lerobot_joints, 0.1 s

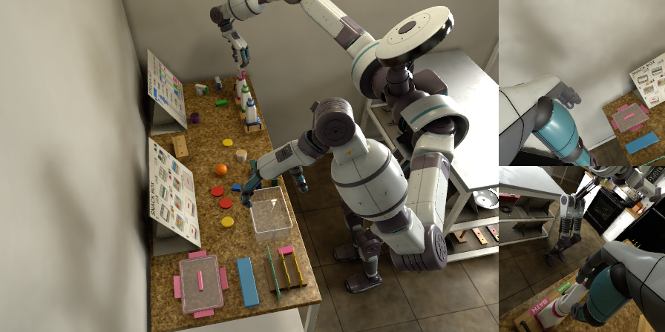R joints -24 131 -17 61 -5 94 22, 535 -741 259, 1 0 -100, -44 90 0, 38, tips 21 29 153, 34 87 155, 9 88 155. L joints 108 58 -34 96 71 -112 24, 664 446 633, 0 0 -100, -100 0 0, 119, tips 21 14 152, 30 -130 154, 6 -130 154. Torso joints 494. Base. Camera 839 1047 1398, -12 -67 -73, -98 21 -3
{"right_j1.pos": -24.4, "right_j2.pos": 131.4, "right_j3.pos": -17.2, "right_j4.pos": 60.6, "right_j5.pos": -4.6, "right_j6.pos": 93.8, "right_j7.pos": 21.7, "right_grip.pos": 32, "right_thumb_x.pos": 21.3, "right_thumb_y.pos": 28.7, "right_thumb_z.pos": 153.1, "right_index_x.pos": 33.7, "right_index_y.pos": 87.3, "right_index_z.pos": 154.7, "right_middle_x.pos": 8.7, "right_middle_y.pos": 87.7, "right_middle_z.pos": 154.5, "left_j1.pos": 108.4, "left_j2.pos": 57.9, "left_j3.pos": -34.0, "left_j4.pos": 95.8, "left_j5.pos": 70.9, "left_j6.pos": -111.7, "left_j7.pos": 24.0, "left_grip.pos": 100, "left_thumb_x.pos": 21.4, "left_thumb_y.pos": 13.5, "left_thumb_z.pos": 151.9, "left_index_x.pos": 29.9, "left_index_y.pos": -129.6, "left_index_z.pos": 153.6, "left_middle_x.pos": 5.8, "left_middle_y.pos": -130.1, "left_middle_z.pos": 154.5, "t1.pos": 494.3, "forward.pos": 0.0, "left.pos": 0.0, "turn_left.pos": 0.0}

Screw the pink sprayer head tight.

{"right_j1.pos": -26.1, "right_j2.pos": 135.0, "right_j3.pos": -14.5, "right_j4.pos": 62.4, "right_j5.pos": -18.5, "right_j6.pos": 95.8, "right_j7.pos": 1.4, "right_grip.pos": 32, "right_thumb_x.pos": 21.2, "right_thumb_y.pos": 28.8, "right_thumb_z.pos": 153.1, "right_index_x.pos": 33.7, "right_index_y.pos": 87.3, "right_index_z.pos": 154.7, "right_middle_x.pos": 8.7, "right_middle_y.pos": 87.6, "right_middle_z.pos": 154.5, "left_j1.pos": 108.3, "left_j2.pos": 58.0, "left_j3.pos": -33.9, "left_j4.pos": 95.9, "left_j5.pos": 71.0, "left_j6.pos": -111.7, "left_j7.pos": 24.1, "left_grip.pos": 100, "left_thumb_x.pos": 21.4, "left_thumb_y.pos": 13.5, "left_thumb_z.pos": 151.9, "left_index_x.pos": 29.9, "left_index_y.pos": -129.6, "left_index_z.pos": 153.6, "left_middle_x.pos": 5.8, "left_middle_y.pos": -130.1, "left_middle_z.pos": 154.5, "t1.pos": 494.3, "forward.pos": 0.1, "left.pos": 0.0, "turn_left.pos": 0.0}
